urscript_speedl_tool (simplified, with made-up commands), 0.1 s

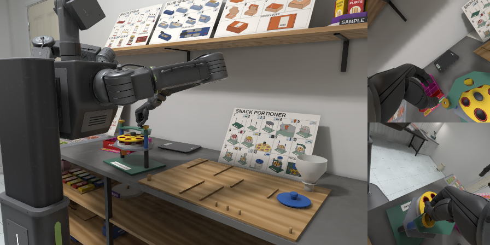R -180 215 1174, 0 100 -1, -94 0 34, 0, tips 23 53 92, 15 41 101, 5 38 53, -8 36 47, -18 35 43. L -289 88 1317, 0 100 0, -52 0 -86, 32, tips 12 -17 105, 20 -62 106, 5 -61 105, -8 -34 55, -18 -33 50. Base. Camera 420, 0 16 99, 100 -1 0

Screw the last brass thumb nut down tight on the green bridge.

right: speedl(in_tool([0.000, 0.000, 0.000, 0.00, 0.00, 0.00]), a=5)
right: rq_move(253)
right: set_thumb([0.000, 0.000, 0.000])
right: set_index([0.000, 0.000, 0.000])
right: set_middle([0.000, 0.000, 0.000])
right: set_ring([0.000, 0.000, 0.000])
right: set_little([0.000, 0.000, 0.000])
left: speedl(in_tool([0.000, 0.000, 0.000, 0.00, 0.00, 0.00]), a=5)
left: rq_move(153)
left: set_thumb([0.000, 0.000, 0.000])
left: set_index([0.000, 0.000, 0.000])
left: set_middle([0.000, 0.000, 0.000])
left: set_ring([0.000, 0.000, 0.000])
left: set_little([0.000, 0.000, 0.000])
set_base([0.000, 0.000, 0.00])
